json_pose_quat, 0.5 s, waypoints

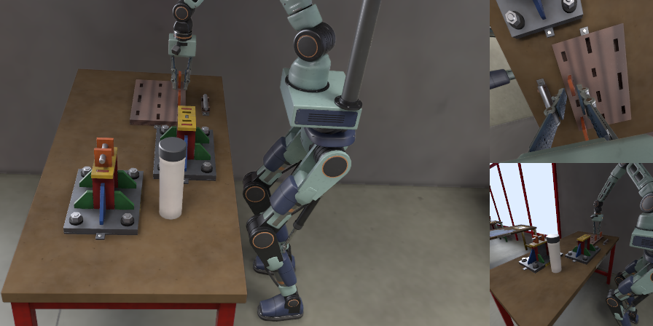R 451 -199 860, 1 0 -100, 100 0 1, 26. Base. Camera 456 1716 1839, -12 -82 -56, -99 8 10
{"arm": {"position": [0.451, -0.199, 0.860], "rotation": [0.004, 0.705, 0.709, 0.001], "gripper": 0.026}, "base": [0.000, 0.000, 0.000]}

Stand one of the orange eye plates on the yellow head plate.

{"arm": {"position": [0.453, -0.198, 0.821], "rotation": [0.007, 0.702, 0.712, -0.001]}}
